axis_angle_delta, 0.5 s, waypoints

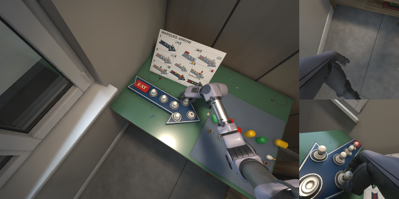R 462 -332 891, 0 -1 -100, 60 80 -1, 33, tips 15 23 124, 23 71 125, 5 70 125, -11 40 66, -27 38 59. L -168 256 660, -79 -9 -61, -61 -3 79, 96, tips 15 12 123, 26 -105 124, 5 -106 125, -16 -106 122, -40 -102 103. Base. Camera 214 -15 1733, 35 -10 -93, -27 -96 0

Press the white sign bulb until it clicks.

right position: 0.2 0.0 0.2; rotation: 0.03 0.00 1.00 28.2; gripper: 1.8; thumb: 0.0 1.0 0.0; index: 0.0 -0.6 0.0; middle: 0.0 -0.7 0.0; ring: 0.0 0.0 0.0; little: 0.0 0.0 0.0
left position: 0.0 0.1 0.0; rotation: 0.30 0.23 -0.93 0.2; thumb: 0.0 0.0 0.0; index: 0.0 0.0 0.0; middle: 0.0 0.0 0.0
base: 0.0 0.0 0.0
